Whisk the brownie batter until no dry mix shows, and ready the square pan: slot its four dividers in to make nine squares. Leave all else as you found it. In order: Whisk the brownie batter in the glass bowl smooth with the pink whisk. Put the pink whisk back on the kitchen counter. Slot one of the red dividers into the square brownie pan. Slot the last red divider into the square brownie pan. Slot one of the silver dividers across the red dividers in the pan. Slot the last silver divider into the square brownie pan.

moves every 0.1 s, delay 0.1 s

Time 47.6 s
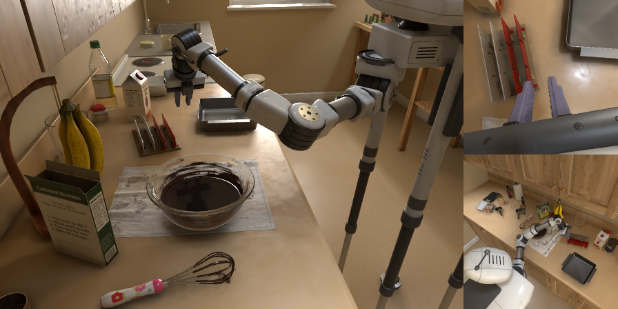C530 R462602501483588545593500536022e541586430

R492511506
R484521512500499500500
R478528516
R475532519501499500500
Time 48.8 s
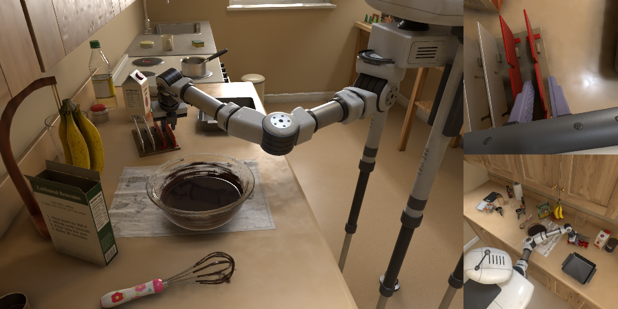C530 R445633519482587545593500538022e530598445

hold
hold
R500500500500500500478
hold
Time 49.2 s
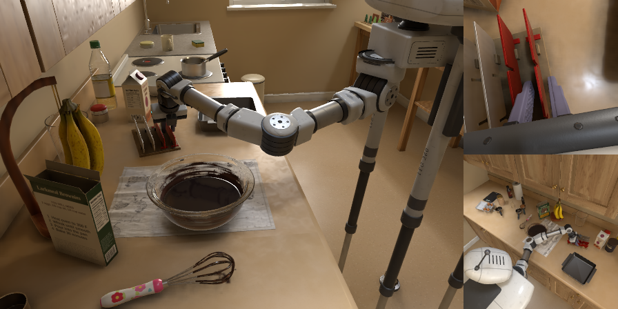C530 R444634519482587545593500538022e530599446

hold
hold
hold
hold
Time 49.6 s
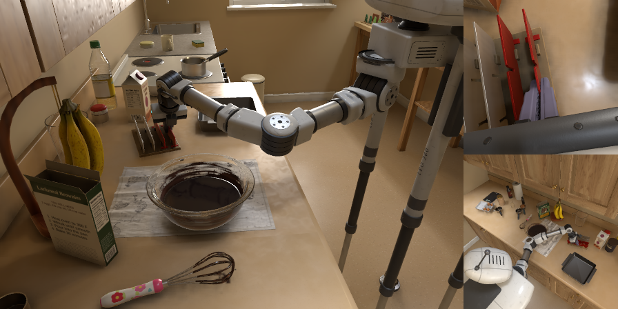C530 R444634519482587545593500538002e530599446

hold
hold
R500492500
R500482500
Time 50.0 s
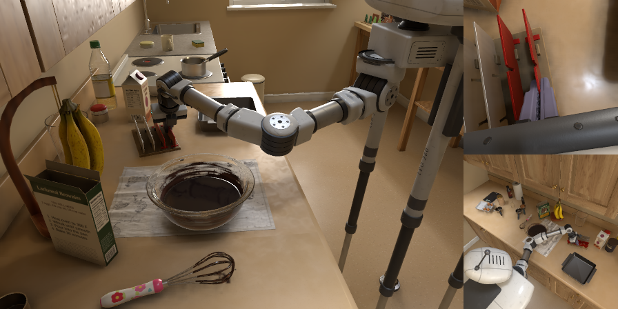C530 R444633519482587545593500538002e530598446

R501466500
R503455502500498500500
R514455510500490500500
R526464519500480500500e506482488
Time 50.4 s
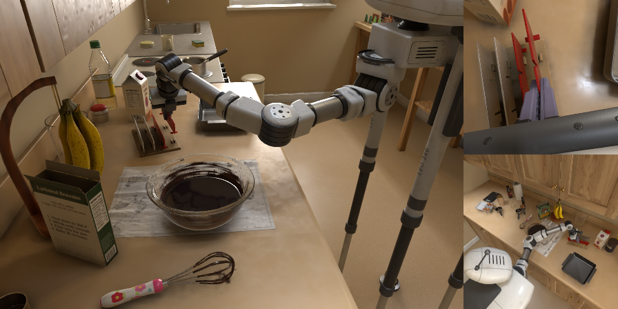C530 R446617520479588544590500543002e530589445

R536477525500473500500e508487487
R542488529501469499500
R544494529501467499500
R544495529500466499500
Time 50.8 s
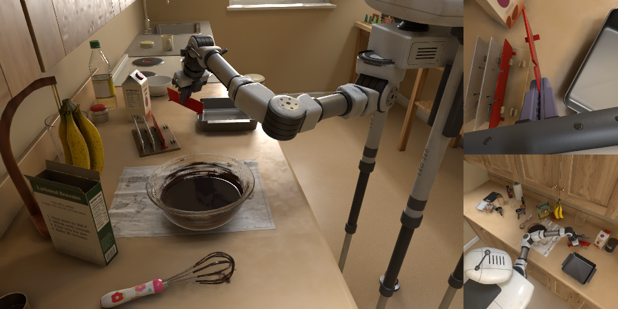C530 R463610532462587531564500577002e532583441

R544495529500466500500e491477517
R544495529500467500500
R543495527501468500500
R541494525501470499500
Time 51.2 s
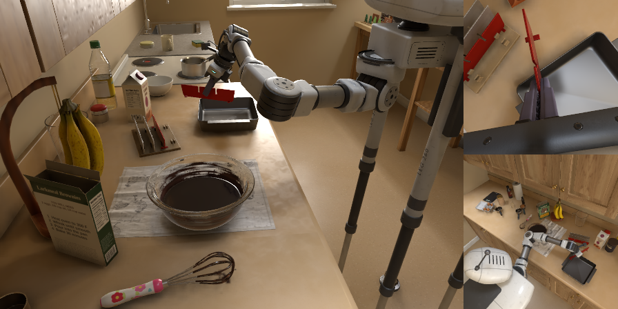C530 R481608543452587510522500598002e528573451

R531495519501477499500
R520497512500485500500
R509499505500492500500
hold
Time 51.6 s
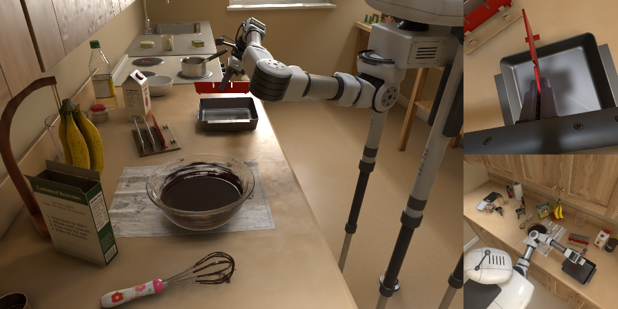C530 R491606549451587499497500600002e524567461

hold
R500500500
hold
R501503500
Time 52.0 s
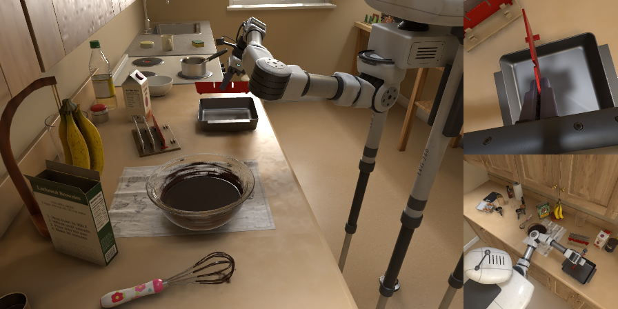C530 R491606549451587499497500600002e524567461

R502509498
R504520495500499500500
R507531493500498500500
R508539493500498500500
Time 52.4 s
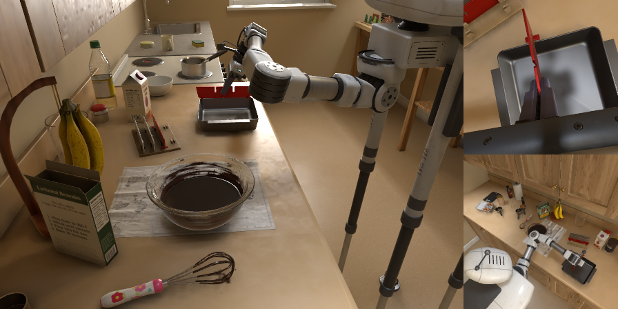C530 R492612548451587498496500600002e524569460

R506543494500498500500e498524496
R503541496
R501534499
R500524500
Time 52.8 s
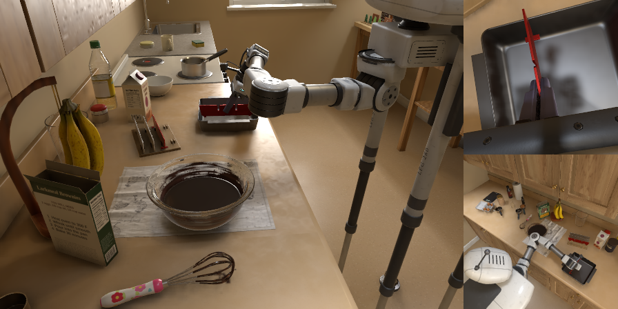C530 R494629546451587497494500600002e524578457

R500515500
R500509500500500500520
hold
hold
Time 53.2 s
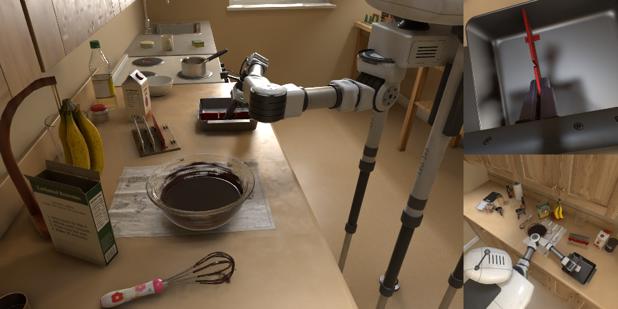C530 R494635546451587497494500600003e524582457

hold
R500500500
hold
hold
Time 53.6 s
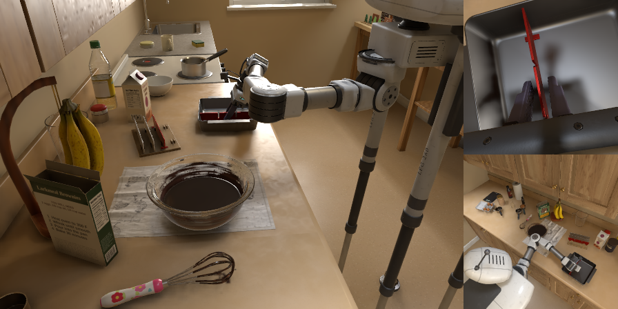C530 R494635546451587497494500600022e524582457

hold
hold
hold
R499499500
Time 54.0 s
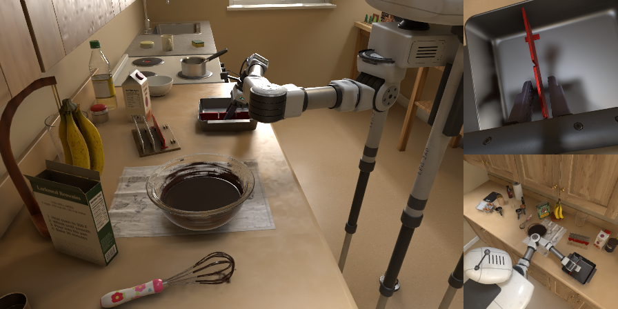C530 R494635546451587497494500600022e524582457

hold
hold
hold
R504494500
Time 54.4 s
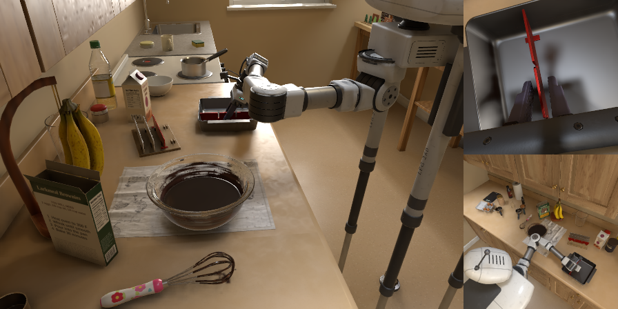C530 R494635546451587497494500600022e524582457

R509486500
R515471500500501500500
R515461498500503500500
R498463489500512500500
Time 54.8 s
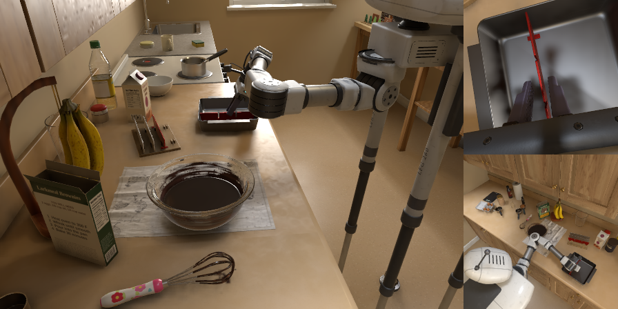C530 R498626546451587498495500600022e524579457

R475473478500521499500
R458483470500526499500
R452490469500527500500
R451493470500528500500
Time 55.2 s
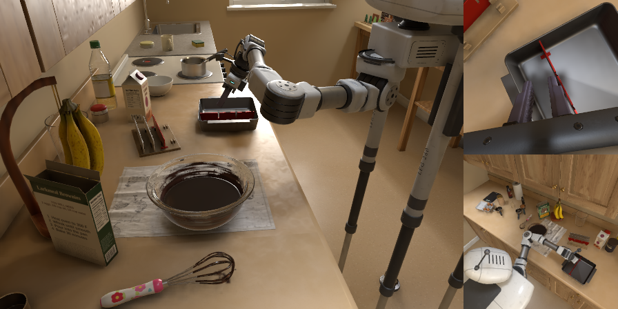C530 R487616536453588512524500597022e531576444

R450494469500528501500
R450493469500528501500
R451493469500528501500
R452493469500528501500
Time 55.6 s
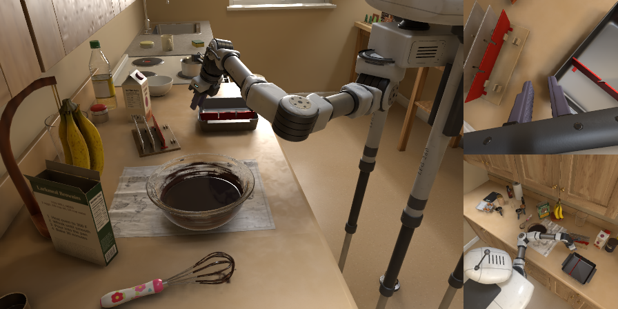C530 R466613524462587530560499580022e538582434

R453493469500528501500
R455493471500527501500
R459494473500524501500
R470495480499518501500
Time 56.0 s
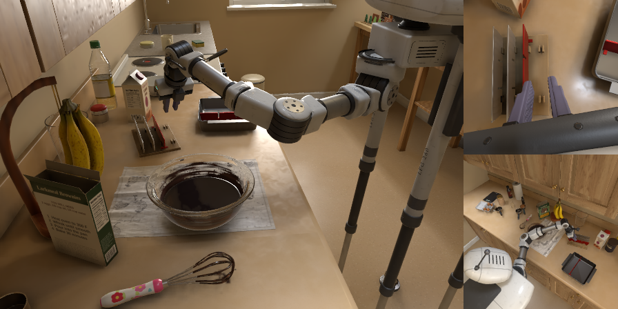C530 R445611510478587544588499547022e533585440

R481497487499511501500
R491498494499505501500
hold
hold
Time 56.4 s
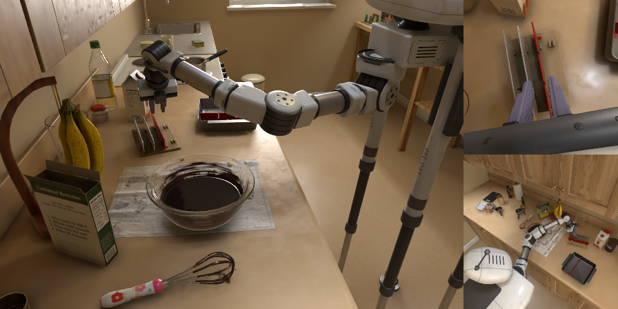C530 R440610506482587545593500538022e530583445

R500500500500500500500
hold
hold
R499509502
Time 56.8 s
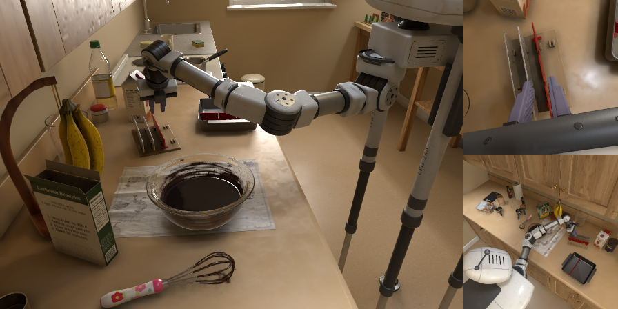C530 R440610506482587545593500538022e530583445

R498518505
R497530509
R495537512
R494539515
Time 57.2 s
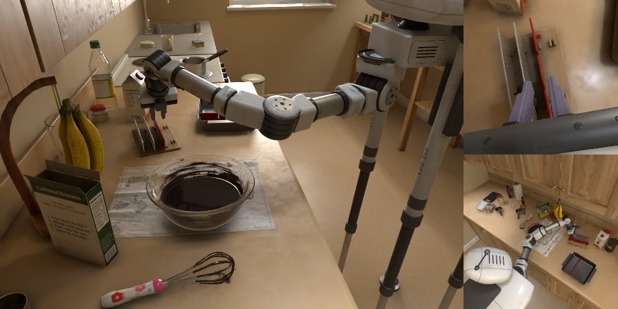C530 R439621510482587545593500538022e529589446

R493535516
R494527513
R496519509
R498510505
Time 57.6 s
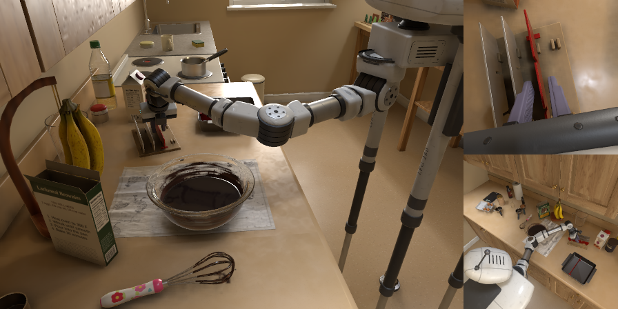C530 R437633515482587545593500537022e528594449

hold
hold
R500499500500500500478
hold
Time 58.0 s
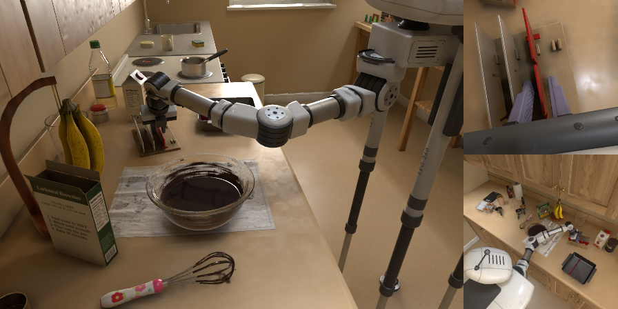C530 R437634516482587545593500537022e527595450

R500500500
hold
hold
hold
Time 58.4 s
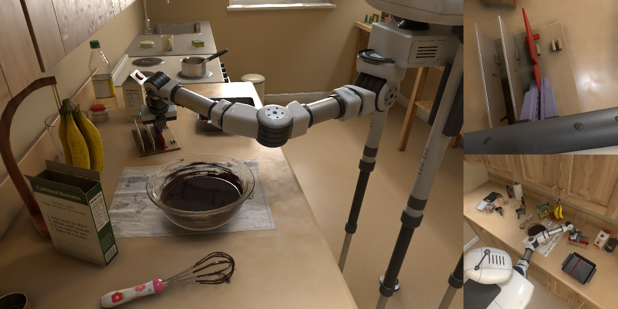C530 R437634516482587545593500537002e527595450

hold
hold
R500493500e499499501
R500483500e498495502
